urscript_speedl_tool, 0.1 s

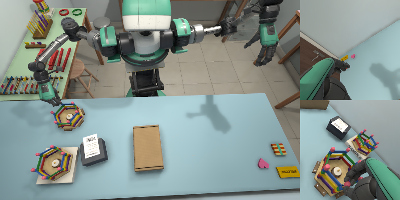R -533 798 425, 1 100 -4, 28 -4 -96, 7, tips 15 35 124, 24 57 126, 6 56 125, -10 43 55, -22 42 51. L 492 512 531, 0 100 -1, -20 1 98, 96, tips 15 12 123, 21 -106 124, 4 -106 125, -13 -107 122, -28 -104 102. Base. Camera 912, 1 88 48, 100 -1 0

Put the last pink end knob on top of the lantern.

speedl(in_tool([0.000, 0.001, 0.019, 0.00, 0.00, 0.00]), a=5) # right
rq_move(255) # right
set_thumb([0.000, 0.000, 0.000]) # right
set_index([0.000, 0.000, 0.000]) # right
set_middle([0.000, 0.000, 0.000]) # right
set_ring([0.000, 0.000, 0.000]) # right
set_little([0.000, 0.000, 0.000]) # right
speedl(in_tool([0.000, 0.000, 0.000, 0.00, 0.00, 0.00]), a=5) # left
rq_move(0) # left
set_thumb([0.000, 0.000, 0.000]) # left
set_index([0.000, 0.000, 0.000]) # left
set_middle([0.000, 0.000, 0.000]) # left
set_ring([0.000, 0.000, 0.000]) # left
set_little([0.000, 0.000, 0.000]) # left
set_base([0.000, 0.000, 0.00])
